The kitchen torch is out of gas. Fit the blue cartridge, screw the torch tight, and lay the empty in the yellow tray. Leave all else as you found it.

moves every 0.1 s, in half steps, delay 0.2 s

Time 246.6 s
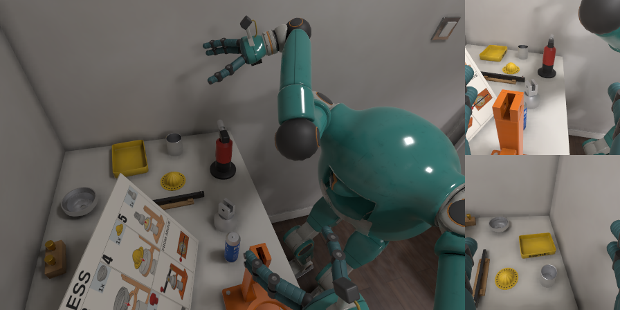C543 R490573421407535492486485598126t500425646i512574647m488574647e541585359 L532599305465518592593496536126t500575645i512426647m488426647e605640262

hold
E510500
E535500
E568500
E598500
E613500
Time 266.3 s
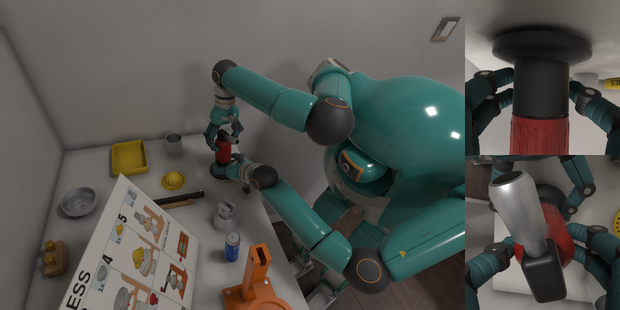C543 R501634409500600500425500434044t500470645i512530646m488531646e553571356 L503653409454550573415500447047t500531645i512467646m488468647e579630309

R499498502500388500500e503478503
R499498502500388500500 Lt500489498i500509499m500508499
R497498501499390502500 Lt500497500i500502500m500502500
R498498499499402502500 Lt500501500i500499500m500499500
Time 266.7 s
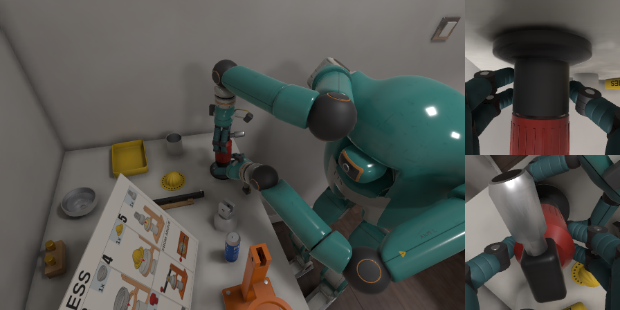C543 R501634409500600500497500400044t500470645i512530646m488531646e554567357 L503653409454550573415500447047t500532645i512467646m488468647e579630309

R500498500500442500500 Lt500502500i500498500m500498500
Lt500503500i500497500m500496500
Lt500506500i500495500m500495500
hold
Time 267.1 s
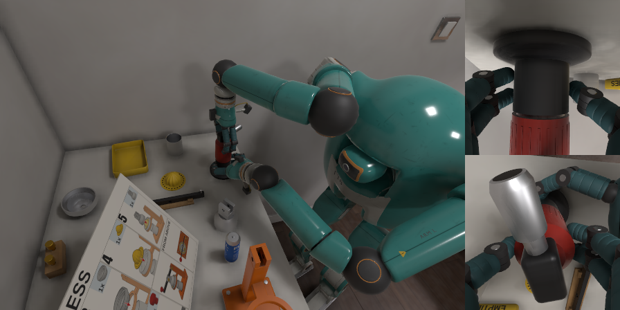C543 R501634409500600500541500409044t500470645i512530646m488531646e554566357 L503653409454550573415500447052t500534646i512465647m488466647e579631309

Li500498500
R500496500 L500498500t500504500i500497500m500496500
R500492500 L500494500
R500490500500512500500 L500494500
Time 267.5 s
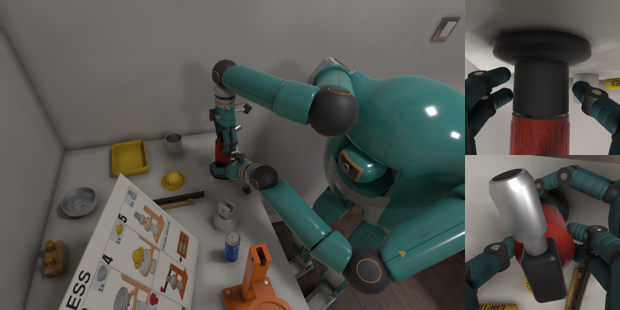C543 R501634409500600500541500409044t500470645i512530646m488531646e554566357 L503653409454550573415500447061t500539646i512461647m488462647e579630309

R500492500500554500500 L500496500
R500496500502592501500e501508498
R500496500503608499500
R501496498500612500500
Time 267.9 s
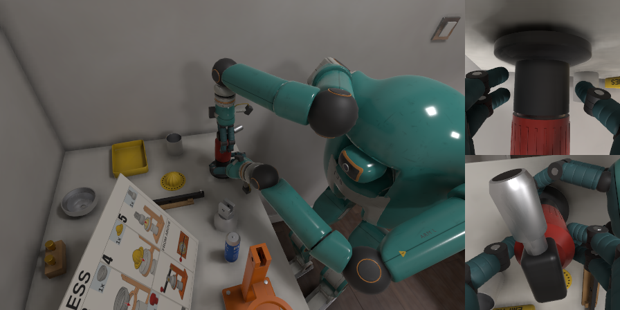C543 R500633409500600500507500400044t500470645i512530646m488531646e554567357 L503652409454550573415500447065t500541646i512459647m488459647e579630309

R500496500500612500500
R502498501500612500500e498510499
R500496500500610500500
R500496500500612500500
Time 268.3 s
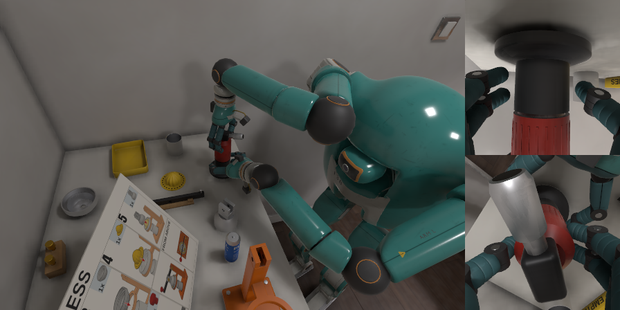C543 R501633409500600500432500427044t500470645i512530646m488531646e553571356 L503652409454550573415500447065t500541646i512459647m488459647e579630309

R500498500501612498500e496512499
R500496500501610498500
R500496500500612500500
R503496499500612500500e501510498
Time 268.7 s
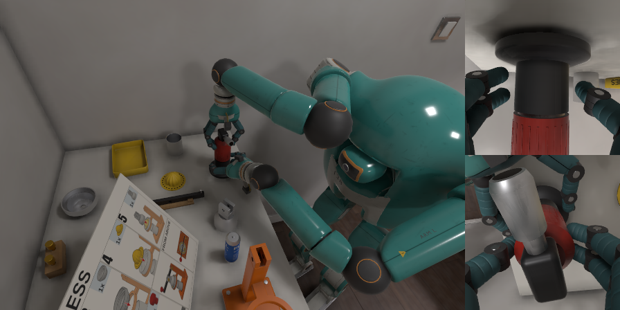C543 R500633409500600500400500500044t500470645i512530646m488531646e553573356 L503652409454550573415500447065t500541646i512459647m488459647e579630309

R503496499500610500500
R500496500502612501500
R500496500503612499500e497508501
R500496500501610498500
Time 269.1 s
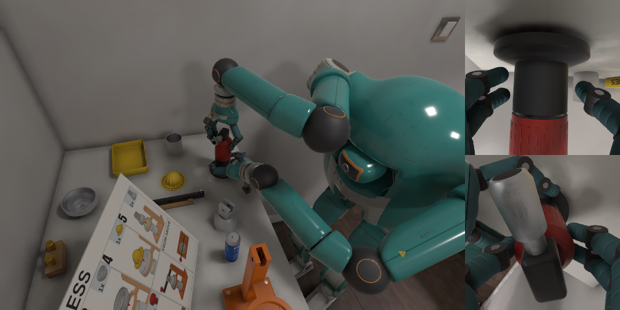C543 R501633409500600500432500573044t500470645i512530646m488531646e553577355 L503652409454550573415500447065t500541646i512459647m488459647e579630309

R500496500500612500500
R500498500500612500500e498508499
R500496500500610500500
R500496500502610501500
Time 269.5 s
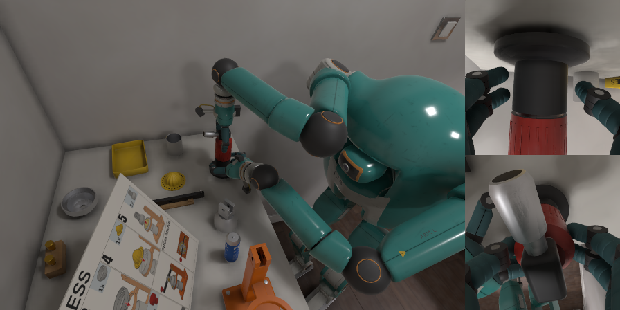C543 R500633409500600500507500600044t500470645i512530646m488531646e552579355 L503653409454550573415500447065t500541646i512459647m488459647e579630309

R502496501502612501500e503508499
R502496501500612500500 Lt500494500i500506500m500506500
R500496500500610500500 Lt500495500i500504500m500504500
R500498500501610498500e497506501 Lt500490498i500508499m500508499
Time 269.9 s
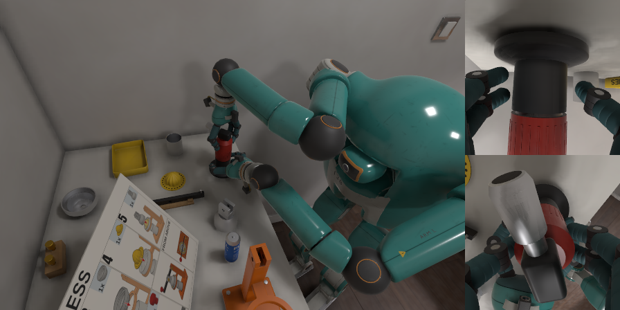C543 R501633409499600500578501563044t500470645i512530646m488531646e552581355 L503652409454550573415500447064t500541646i512460647m488460647e579630309

R501496498501610498500 Lt500496500i500504500m500504500
R501496498500610500500 Lt500495500i500505500m500505500
R500498500500610500500e498506499 Lt500495500i500504500m500504500
R500496500500600500500 Lt500482495i500513497m500513497
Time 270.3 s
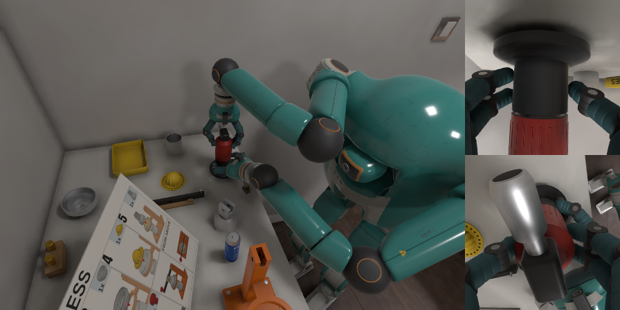C543 R501633409500600500599500487044t500470645i512530646m488531646e552583355 L503652409454550573415500447051t500534645i512466647m488466647e579630309

R500496500501558498500 Lt500472490i500521495m500521495
R500494500500506500500 Lm500520495
R500496500500448500500 Lt500474491i500521495m500520495
R500496500499408502500e502488501 Lt500477493i500520496m500518496
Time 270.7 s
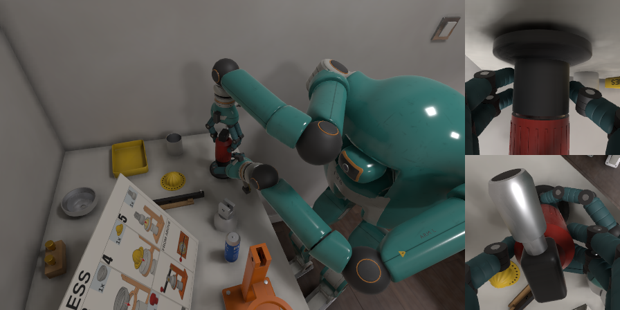C543 R501633409500600500585500447044t500470645i512530646m488531646e552584355 L503652409454550573415500447046t500531645i512467646m488469646e579630309

R500496500499390502500 Lt500479494i500518496m500517496
R500496500499388502500 Lm500516496
R500496500500390500500e503486499 Lt500480494i500517496
R500496500500388500500 Lt500481495i500517497m500515497
